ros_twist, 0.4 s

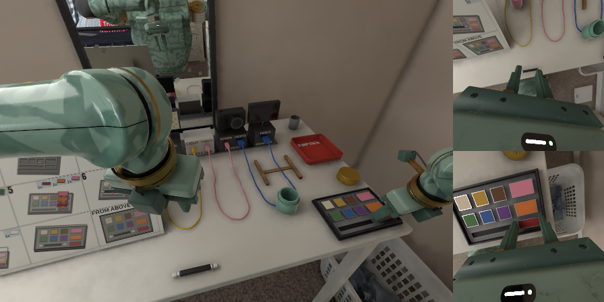R 425 -490 32, 28 -8 -96, 0 -100 8, 43. L 453 6 195, 27 -11 -96, -41 -91 -1, 29. Base. Camera 211 -22 488, 76 -19 -62, -25 -97 0

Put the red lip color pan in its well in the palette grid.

right_twist: {linear: {x: -0.004, y: 0.001, z: -0.004}, angular: {x: 0.02, y: -0.15, z: 0.02}}
right_gripper: {position: 0.058}
left_twist: {linear: {x: 0.000, y: 0.000, z: 0.000}, angular: {x: 0.00, y: 0.00, z: 0.00}}
left_gripper: {position: 0.029}
cmd_vel: {linear: {x: 0.000, y: 0.000}, angular: {z: 0.000}}
